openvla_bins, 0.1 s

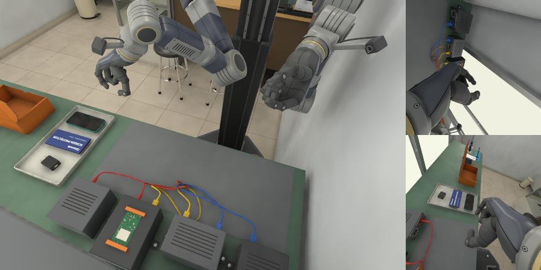R -255 -121 638, -12 78 61, -84 -41 36, 26, tips 16 18 106, 16 76 107, 7 44 74, -10 40 66, -22 39 60. L 127 -79 403, -77 25 -58, 5 -89 -45, 8, tips 15 -30 124, 16 -64 125, 6 -44 74, -10 -41 66, -21 -40 59. Base. Camera 706, 3 -62 -78

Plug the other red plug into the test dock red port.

125 115 126 128 130 131 70 128 128 128 128 128 128 128 128 128 128 128 128 128 128 128 128 128 128 128 128 128 22 128 128 128 128 128 128 128 128 128 128 128 128 128 128 128 128 128 128
